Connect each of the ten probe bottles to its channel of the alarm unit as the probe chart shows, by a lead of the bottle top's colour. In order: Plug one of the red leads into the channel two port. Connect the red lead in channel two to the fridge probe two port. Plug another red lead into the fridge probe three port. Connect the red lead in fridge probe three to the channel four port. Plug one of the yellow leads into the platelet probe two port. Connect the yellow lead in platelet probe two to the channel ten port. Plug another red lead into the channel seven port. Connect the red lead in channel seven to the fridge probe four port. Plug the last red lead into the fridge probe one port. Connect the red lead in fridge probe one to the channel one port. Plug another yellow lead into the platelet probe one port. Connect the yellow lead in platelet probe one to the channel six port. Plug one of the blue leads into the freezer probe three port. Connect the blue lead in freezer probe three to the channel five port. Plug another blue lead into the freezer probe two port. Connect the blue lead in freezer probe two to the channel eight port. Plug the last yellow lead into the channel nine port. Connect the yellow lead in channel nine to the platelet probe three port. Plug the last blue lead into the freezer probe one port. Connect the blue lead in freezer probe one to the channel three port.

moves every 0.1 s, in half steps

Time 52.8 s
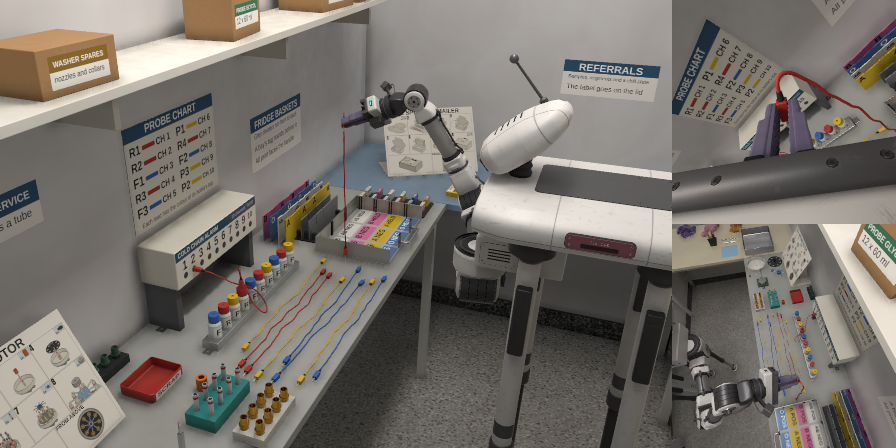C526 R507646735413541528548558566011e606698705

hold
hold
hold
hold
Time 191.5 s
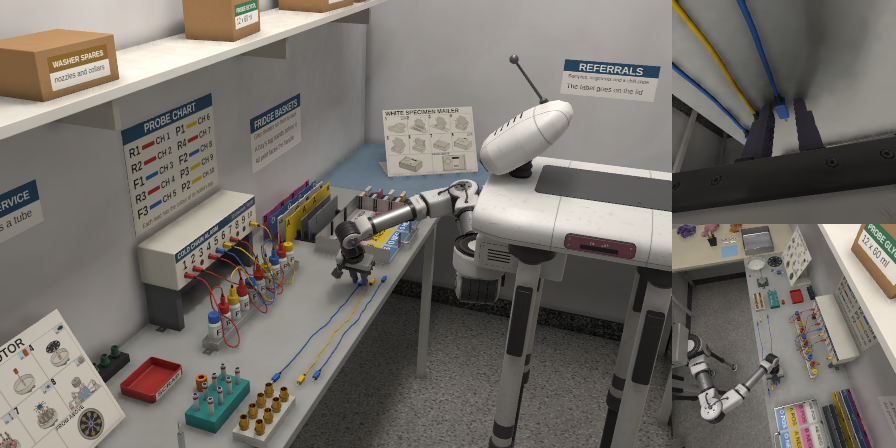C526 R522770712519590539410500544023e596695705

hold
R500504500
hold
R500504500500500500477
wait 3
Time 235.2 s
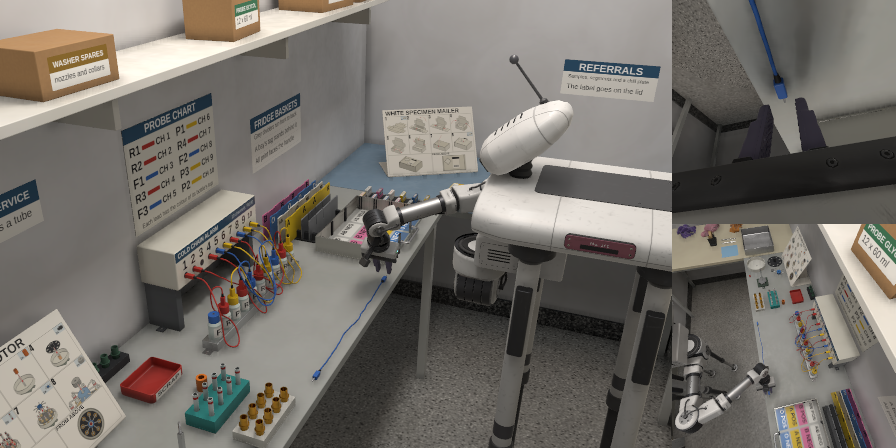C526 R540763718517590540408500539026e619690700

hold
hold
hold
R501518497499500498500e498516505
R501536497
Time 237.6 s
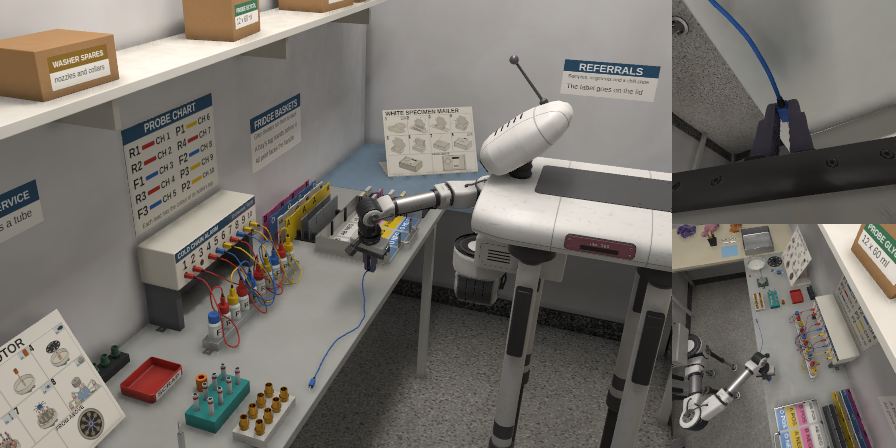C526 R526751699503596528415488551011e614690701

R427452404479528537500
R425458403479528537500
R420462403478526539500e462520513
R418466403478526539500
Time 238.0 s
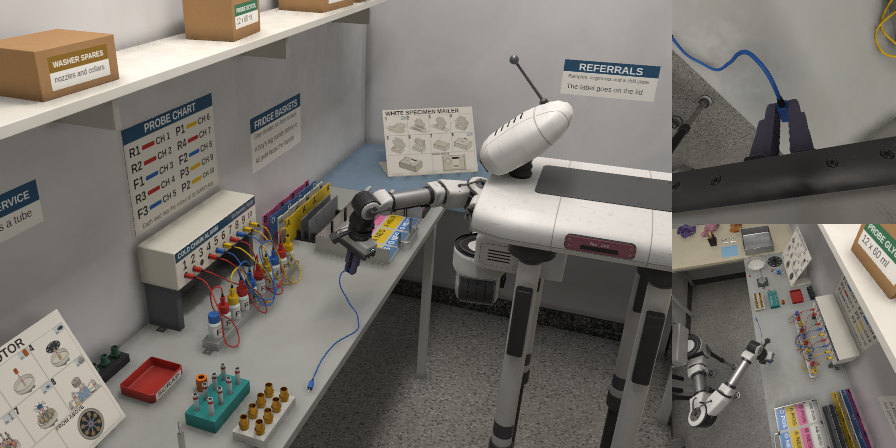C526 R510742679480597514433476570011e606692704

R418470403478528539500
R414474403478528539500
R413474405478526539500
R409476406480526541500
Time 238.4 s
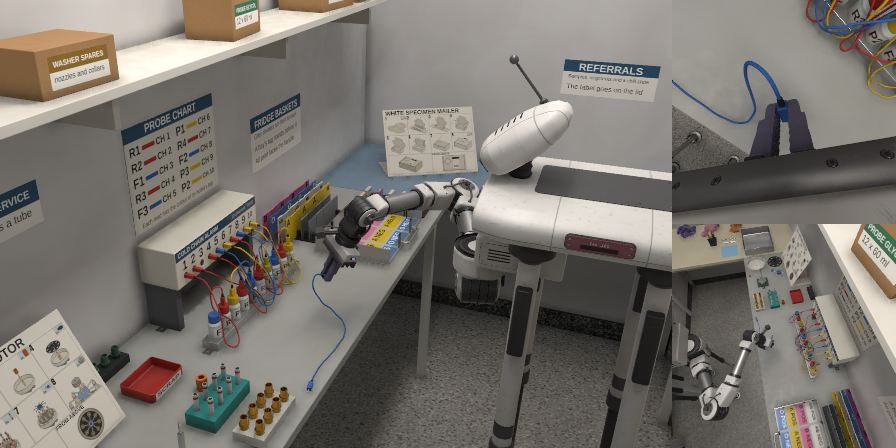C526 R491736658456589507456472585011e594693705

R406478410480528541500
R405482412478526539500e407512494
R401484415478526539500e399520490
R398486418478526541500
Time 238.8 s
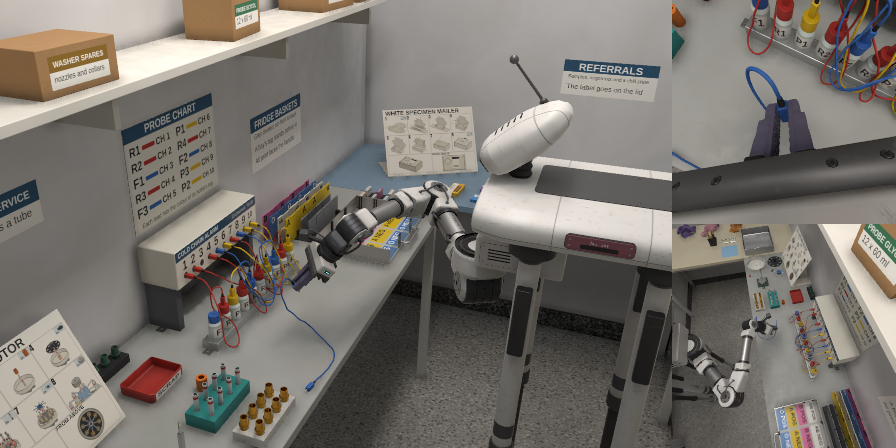C526 R470732640433574506482477596011e574695704

R396486419480528541500
R393488422479528539500
R389490428479528539500
R385494436481524538500
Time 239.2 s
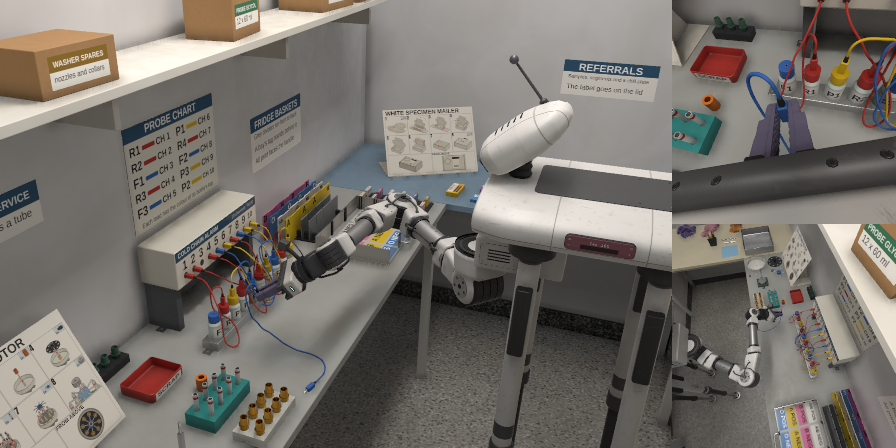C526 R447730623417554511507490599011e548701695

R384494445484522533500
R389496460488516525500
R400498479
R420504506499502504500e469508472
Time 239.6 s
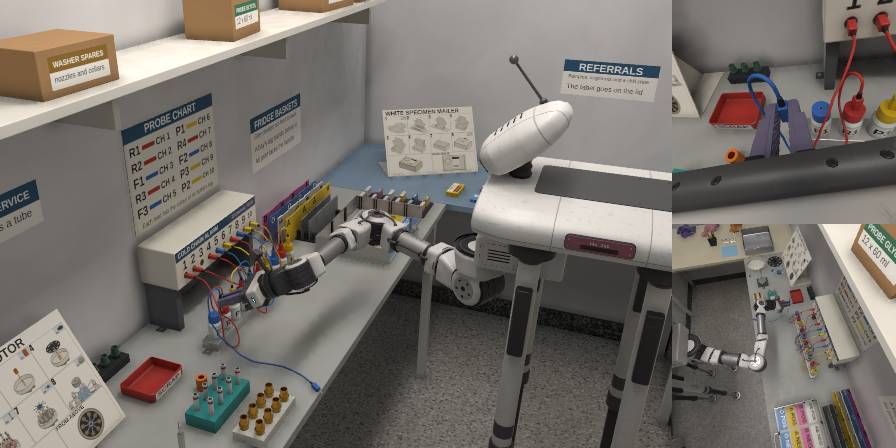C526 R425729616411543516517499599011e530708682

R442508535e494502494
R462516557501500502500
R480528572
R495534565
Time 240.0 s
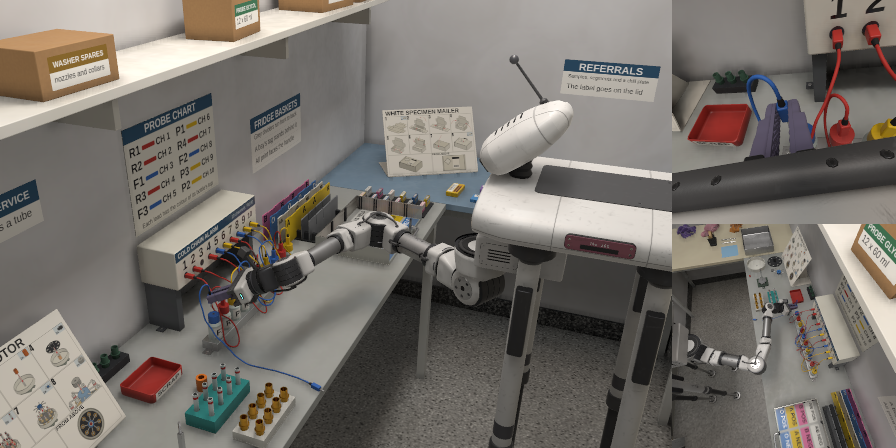C526 R418733628411542516517499599011e531710684

R503534541
R504526518
R502514506
hold
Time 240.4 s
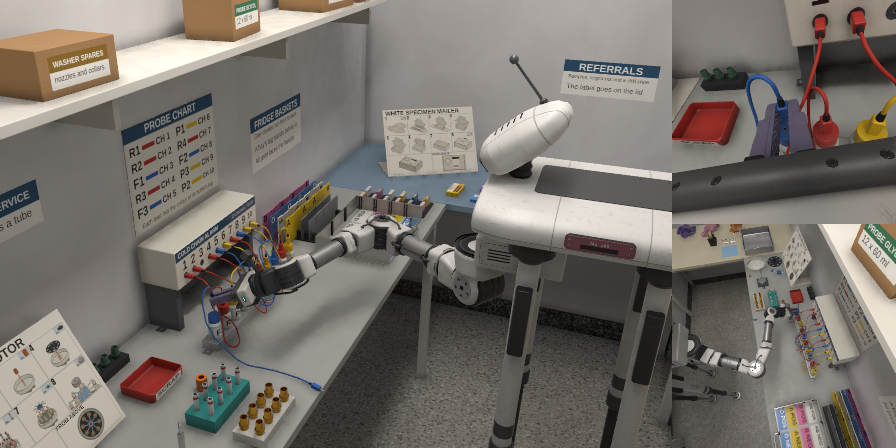C526 R419738632411542516517499599011e535714687

R500500500
hold
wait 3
R499502498
R500504494
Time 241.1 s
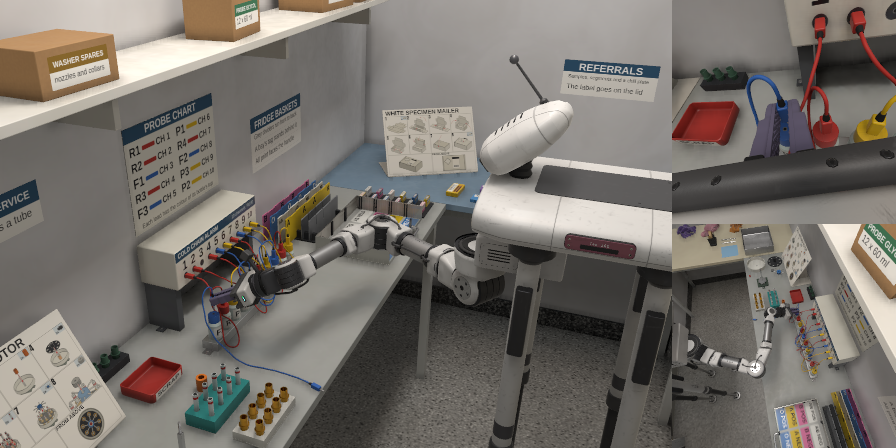C526 R419738632411542516517499599011e535714687

R499506492
R499508492
R499510496
R499510498
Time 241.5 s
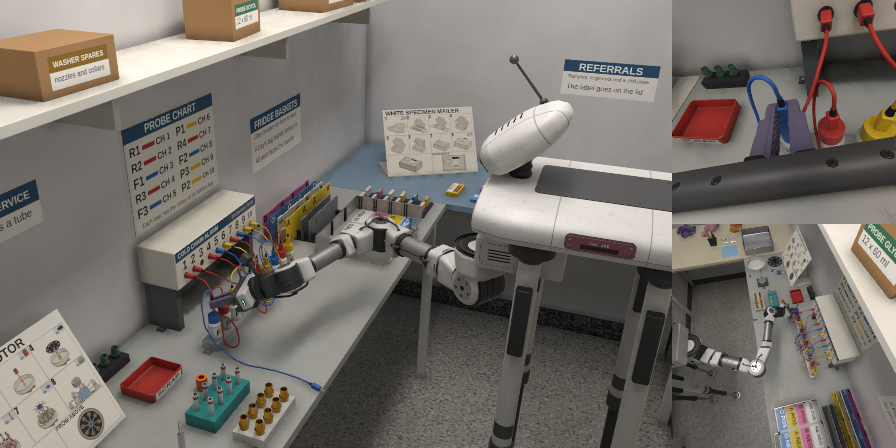C526 R419739630411542516517499599011e534715686

R500510500e497498497
R500512500
R500512500
R500516500
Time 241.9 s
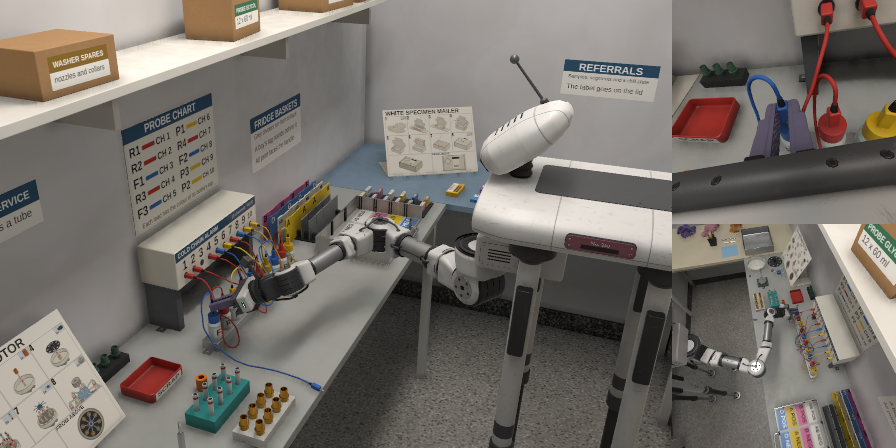C526 R419741630410541516517499599011e534716686

R500516500
R498516501
R499520503
R499522503
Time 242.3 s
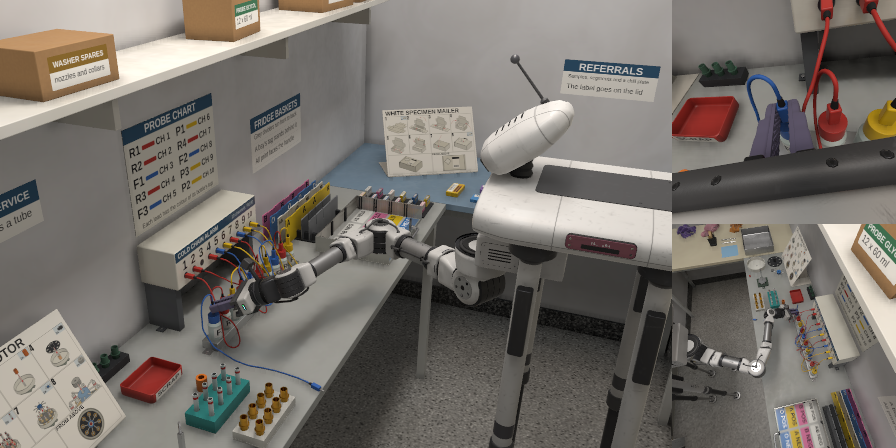C526 R419743630410541516517499599011e534717686

R498526501
R498530501
R498526501
R499532503
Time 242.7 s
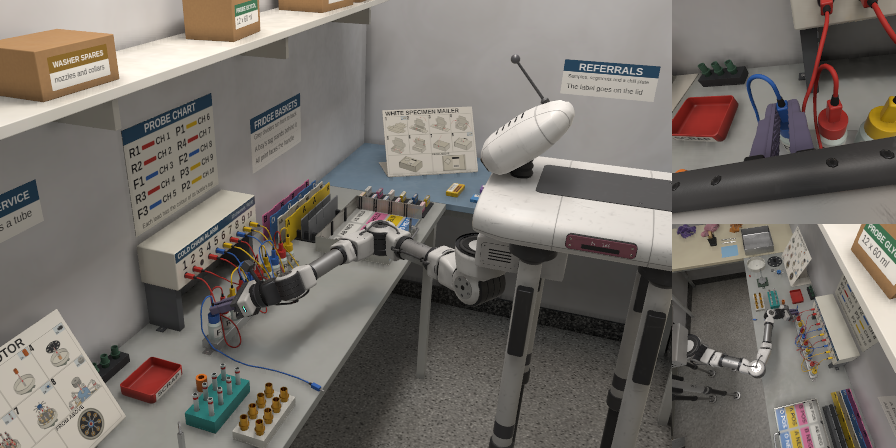C526 R419744630410540516517499599011e534719686

R499538503
R496504501499500498500
R498506501500500494500
hold
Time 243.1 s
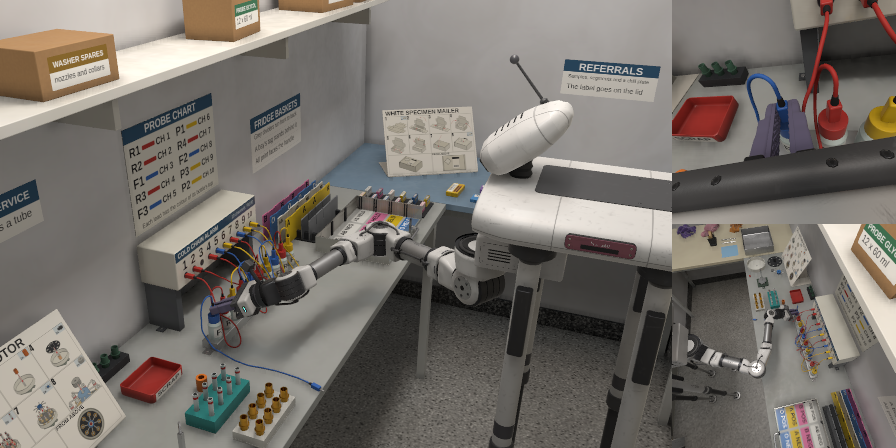C526 R419744630410540516517499599011e534719687

hold
hold
hold
R500502500500500500500
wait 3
R500500500
hold
hold
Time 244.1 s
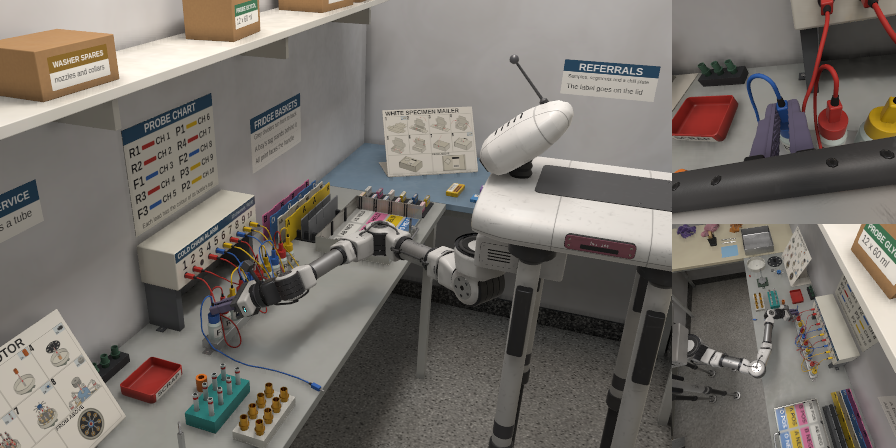C526 R419744630410540516517499599011e534719687

hold
R500500500500500500515
hold
hold
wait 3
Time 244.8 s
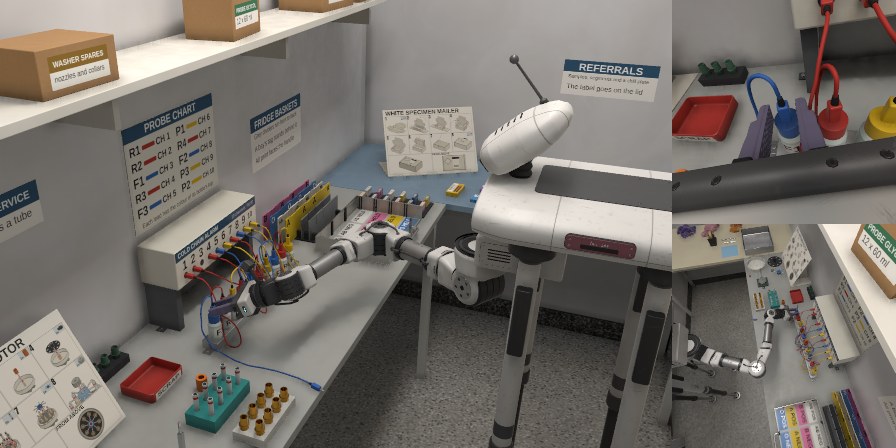C526 R419744630410540516517499599026e534719687

hold
R516492499501500496500
R539478495
R562458489501494497500
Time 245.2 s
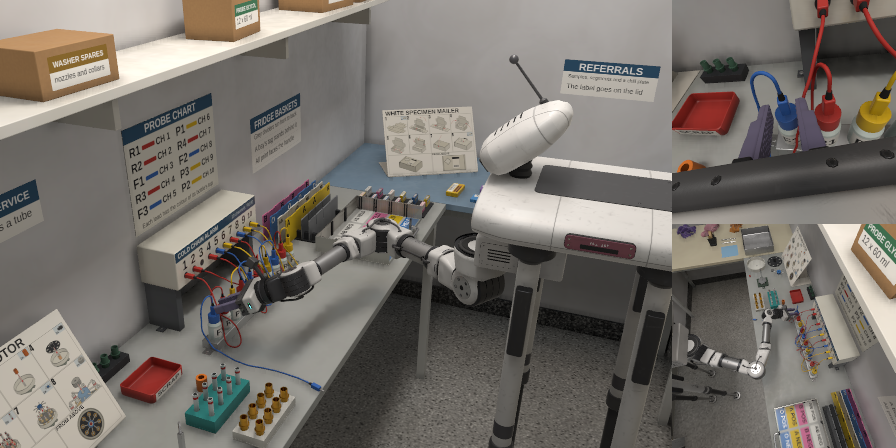C526 R424741629411542515516498599026e536717688

R581446483503486497500
R581446483507470496500e568450544
R570456482509452495500e583446546
R559464482511444494500e591440543
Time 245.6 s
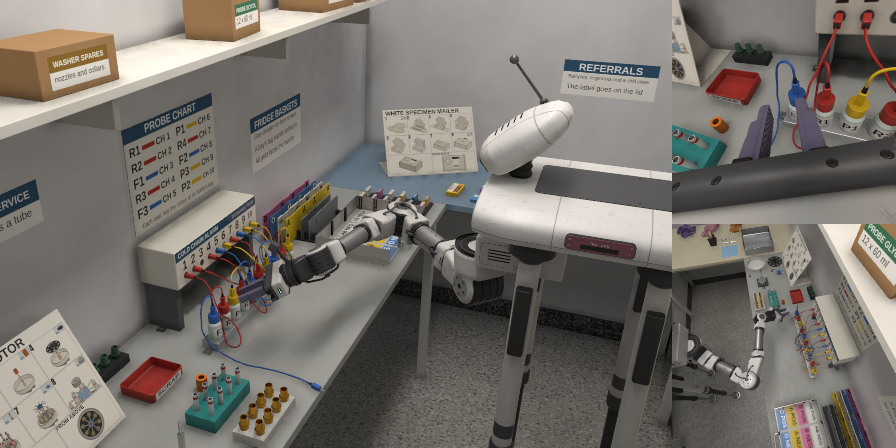C526 R440730626411545494490493599026e549708697

R556468479513440494500e586428530
R555470475513440494500e577418516
R553472476513444494500e566410503
R548476473511446494500e549426496
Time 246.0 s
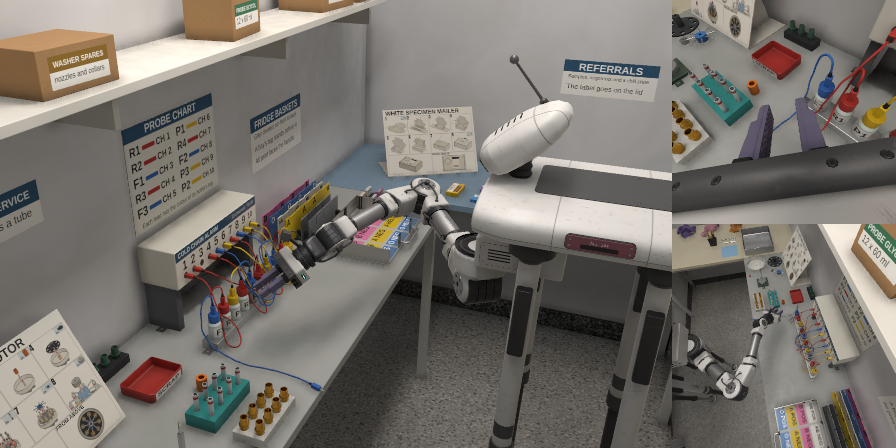C526 R452724621422551464451485586026e565691700

R545480470511448494500e524486502
R543482466511448494500e500544513
R545488459511444494500
R547494452511440494500
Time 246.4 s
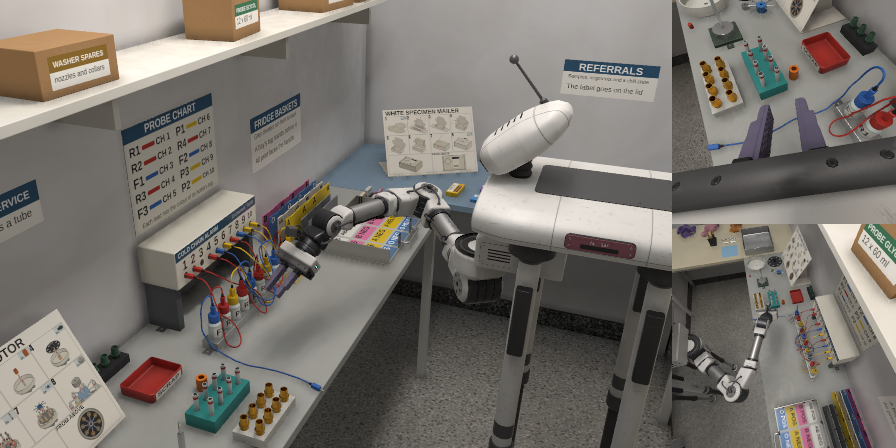C526 R460721614440557444424483563026e567695702

R546502448510440492500
R543508447512440492500
R541514446513440494500
R539520447513440494500
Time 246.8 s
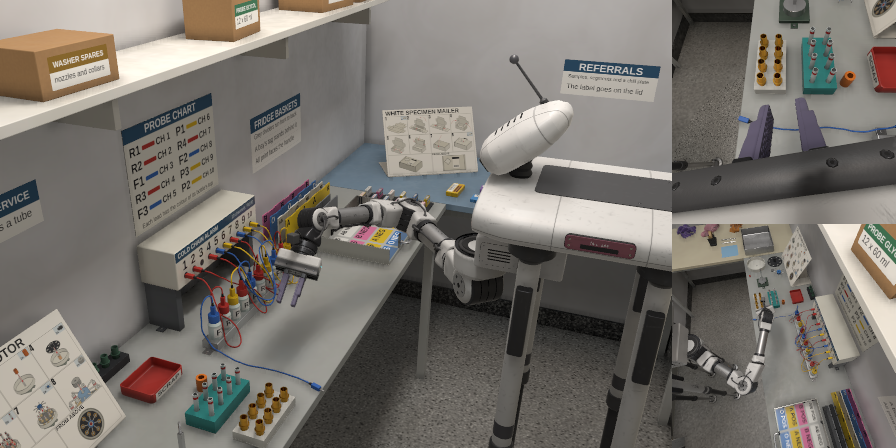C526 R471723601477566429403484517026e555706699

R536530452513442494500
R534538457513442494500
R530546464513442494500
R526554470513442494500
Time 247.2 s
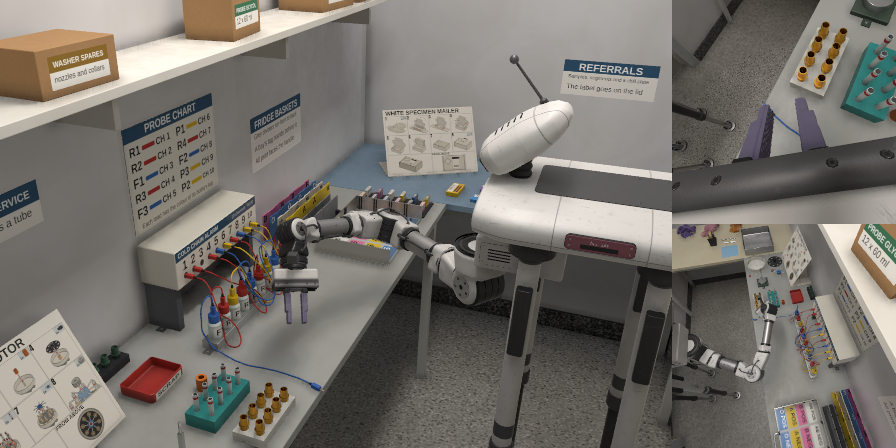C526 R478732592511573432404489472026e540711691

R521560476513442494500
R517564482513442494500
R513566487513442494500
R509570490513446494500
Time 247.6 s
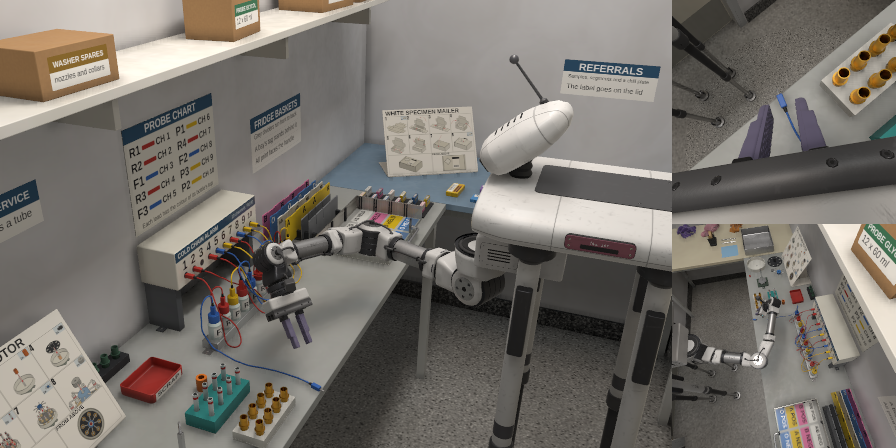C526 R482746589541577451425498434026e526715679

R508576493509460497500
R505578496506476498500
R504564499504490499500
R502544499
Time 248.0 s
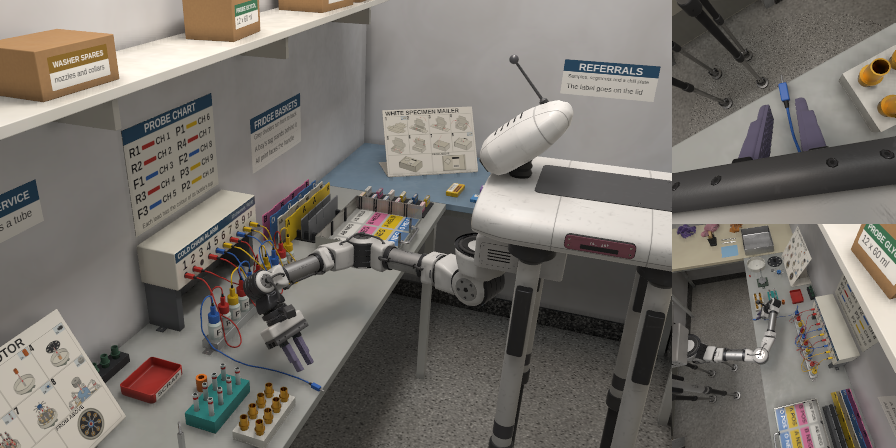C526 R483760588550578461436502423026e520721672

R500522500
hold
hold
R515508489501500502500
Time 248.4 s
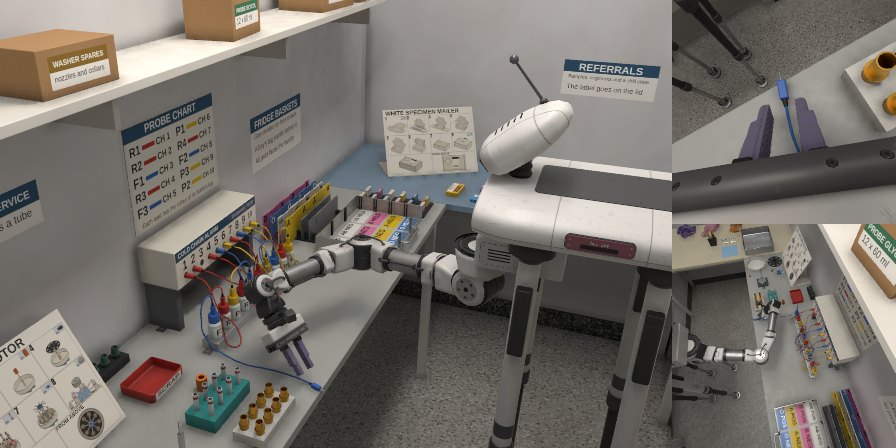C526 R483762588549578461436502423026e520723672

R528520478499500504500
R530528477499500504500
R523532481e503506503
R515530489e503504503
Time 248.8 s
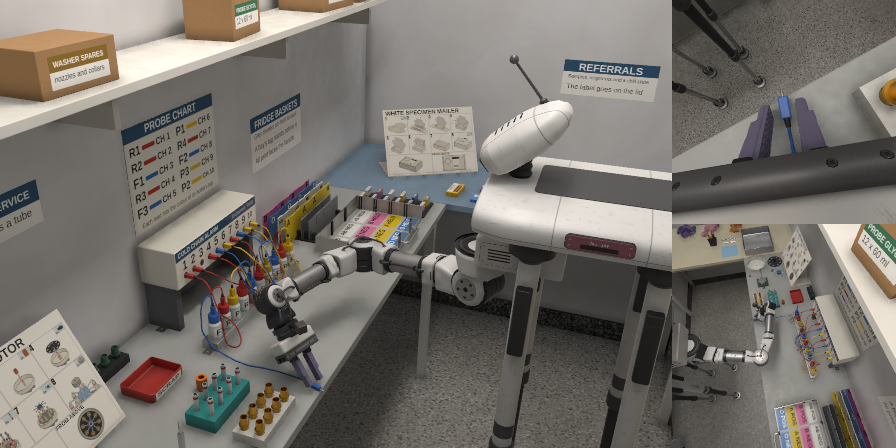C526 R489769583548579461436501423026e522725673

R507522496e503510501
R502512499
hold
hold
R500502500501500502474
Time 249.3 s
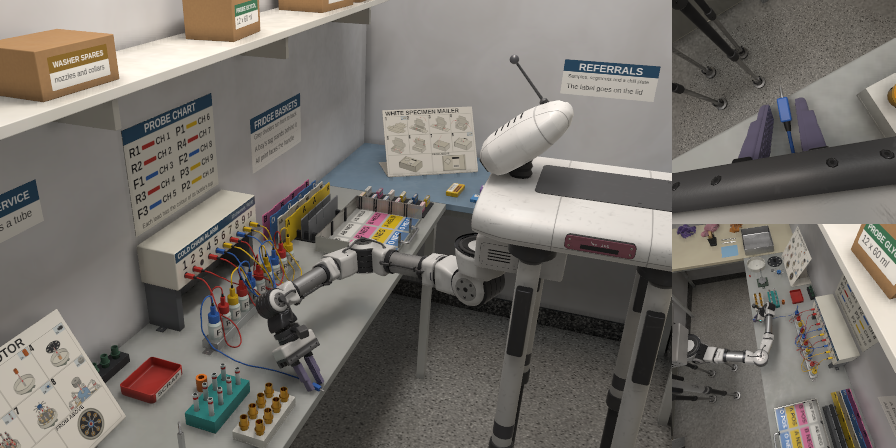C526 R489771583548579461436500423026e522726673

hold
R500502500500500500500
R499502498
hold
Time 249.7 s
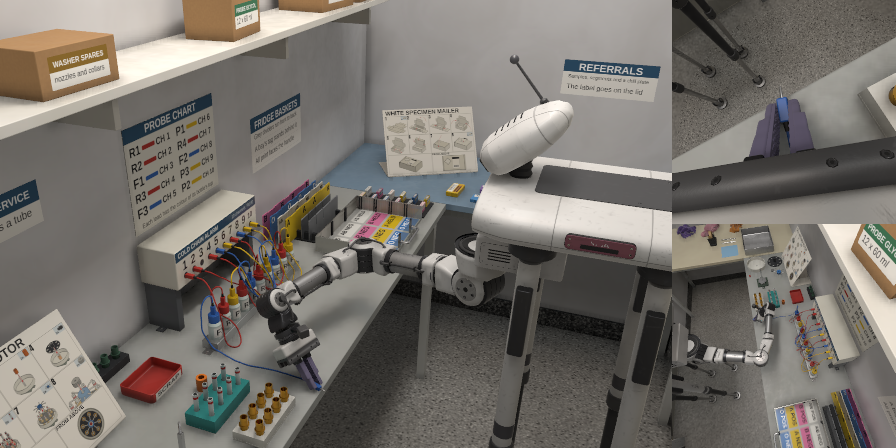C526 R489771583547579461436501423011e522726673

hold
R499488503
R494462508
R488436521500514500500
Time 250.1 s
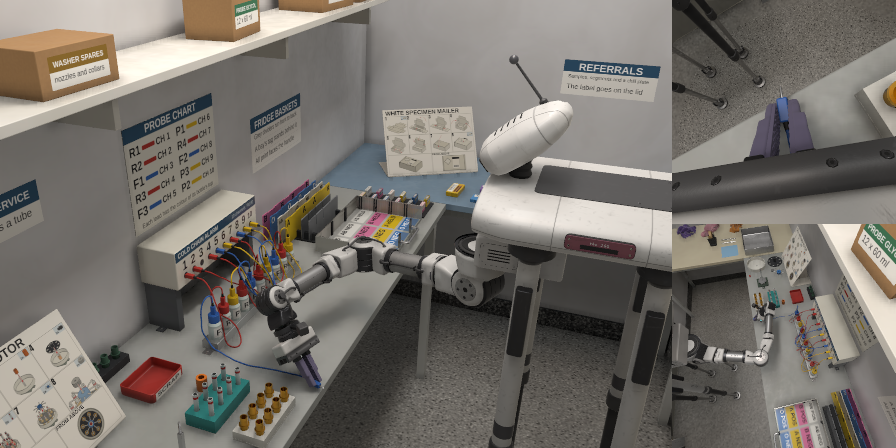C526 R489769583547579461436500423011e522724674

R477424533500536500500
R471426539500550500500
R467436541500558500500
R465444539498560501500
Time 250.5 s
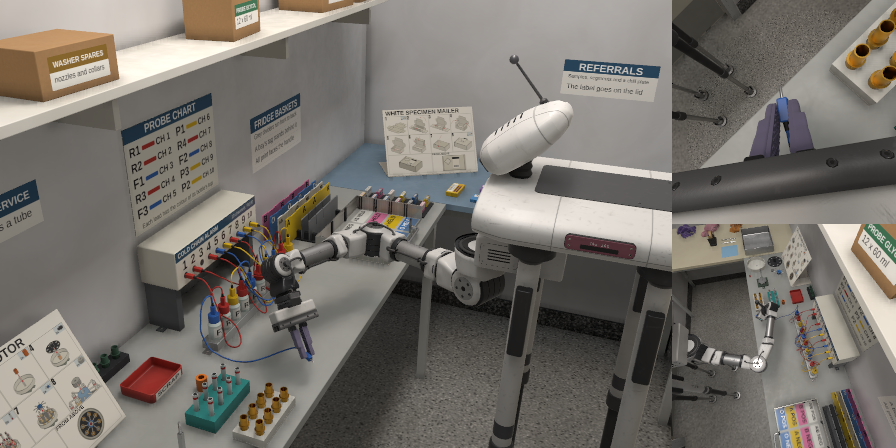C526 R483752591531580448414500449011e530717683

R462448543498560501500
R460450545500560500500
R459452546500560500500
R457454546498560501500
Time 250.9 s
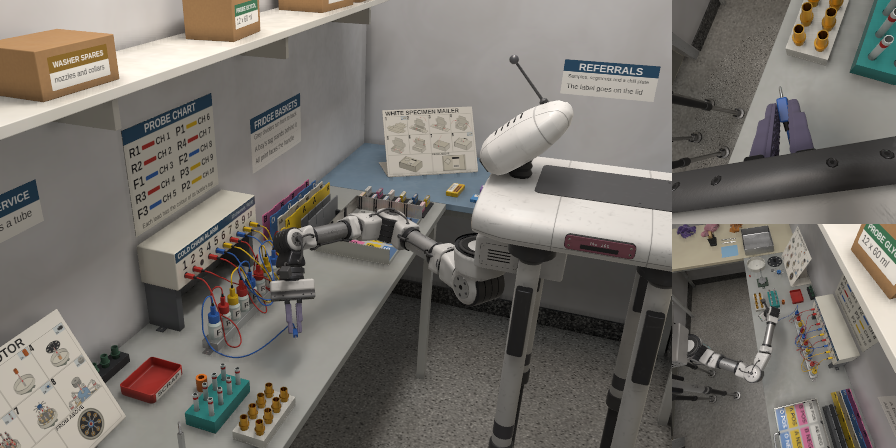C526 R475741601505579439400500491011e542710692

R455458549498560501500e549454526
R455460549500560500500
R455462549500560500500
R454464550500560500500
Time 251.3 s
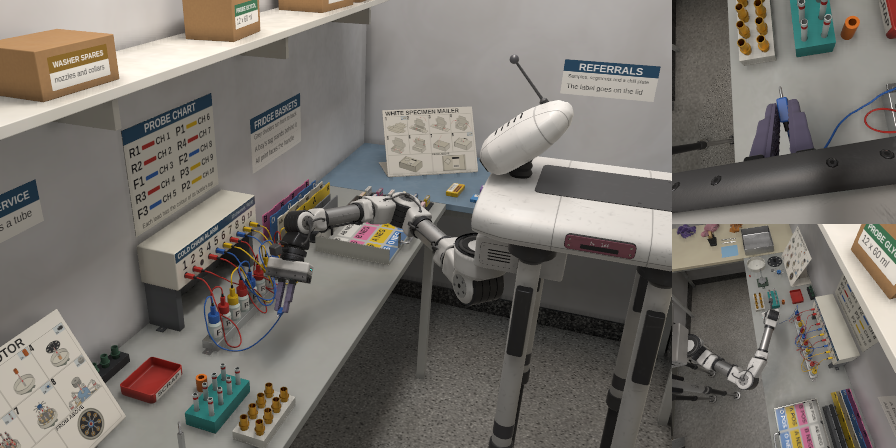C526 R465732612478579443407500536011e551699697

R452464552500560500500
R452466552500560500500
R452470552501560502500
R452472552501560502500e511458490
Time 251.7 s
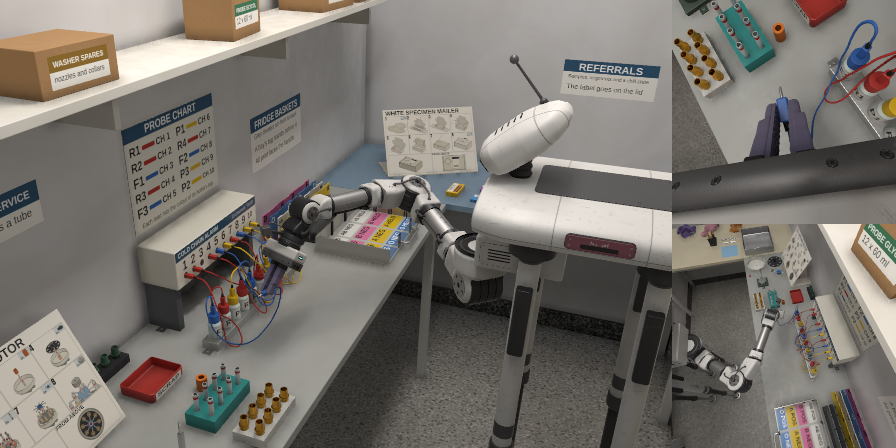C526 R455725623455579458431499573011e558686696

R451472555501560502500e496486493
R449474555500560500500e484494491
R450476557500562500500e478490486
R452480557500562500500e471496484
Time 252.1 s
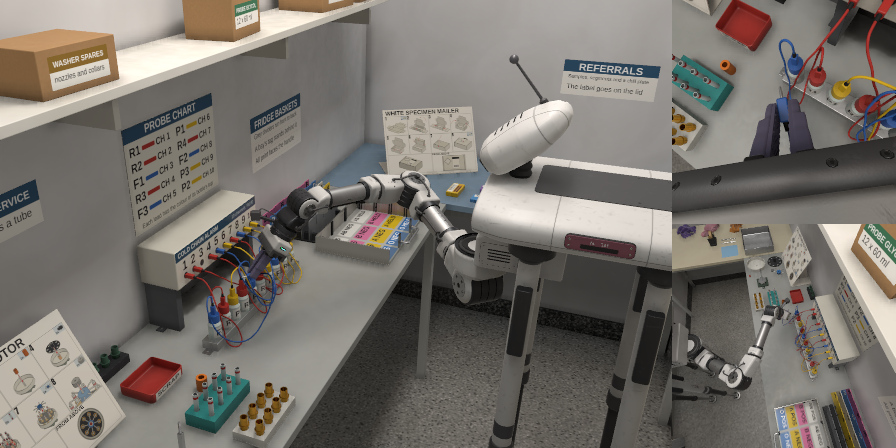C526 R445720634442579479464499593011e555683694

R450482557501562502500e462504481
R450488559500560500500e456504477
R450494559500560500500e454492469
R445502563500556500500e447508469
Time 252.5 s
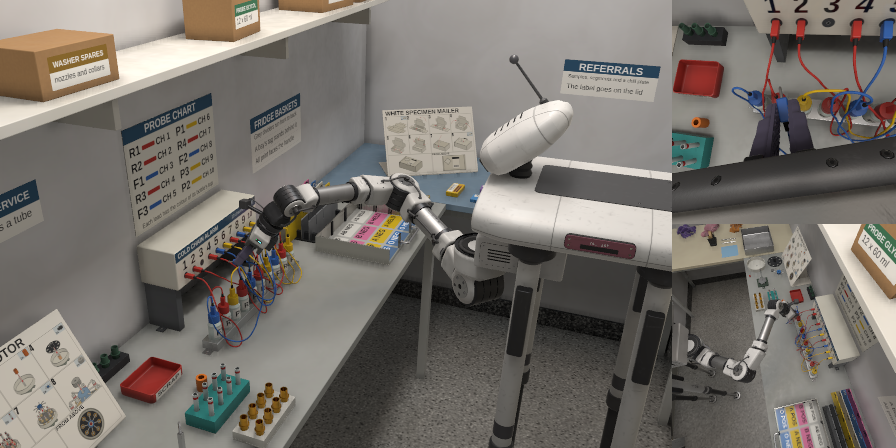C526 R434716648439579509514500599011e546683689

R441514569503548501500e448520471
R440534567502532499500
R447550556500516500500
R459556540500504500500
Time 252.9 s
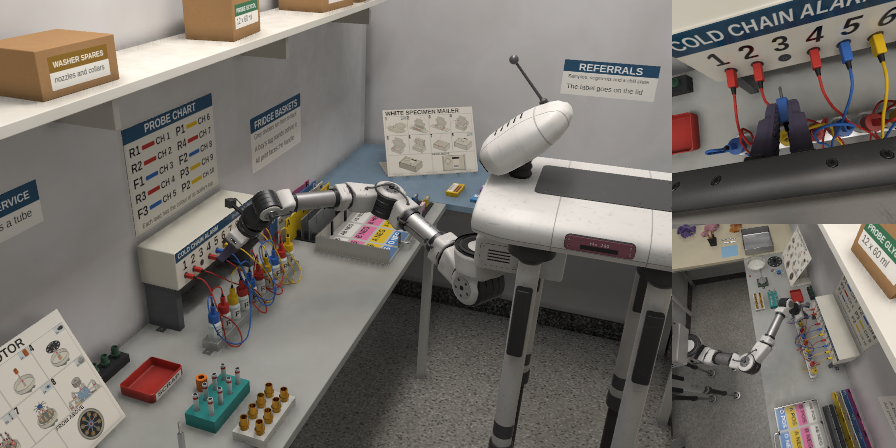C526 R422722661443578524539499592011e537689684

R466548524
R477530512
hold
hold
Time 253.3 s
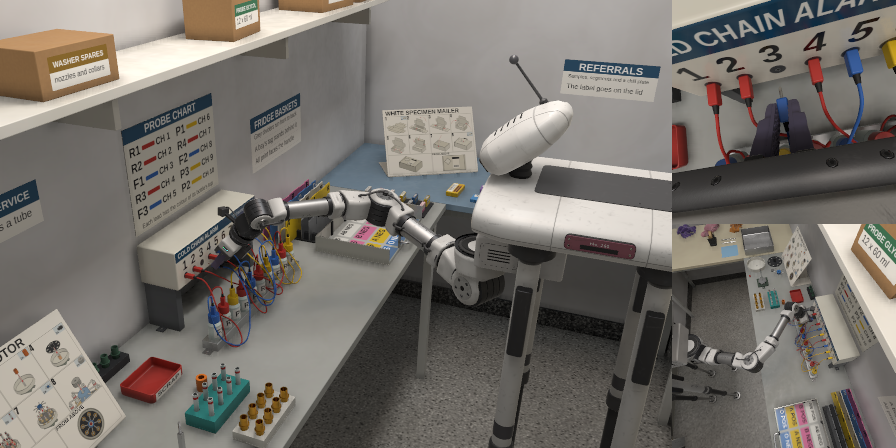C526 R417729665443578525539499592011e534693683

hold
hold
R498502501
R492502503
R489502506
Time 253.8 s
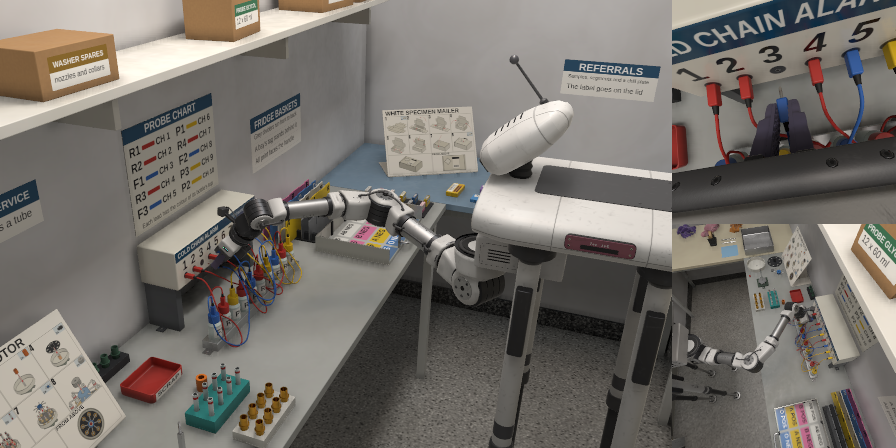C526 R416729665443578525538499592011e534693683

R489502506
R491500505
R491500505
R489502506
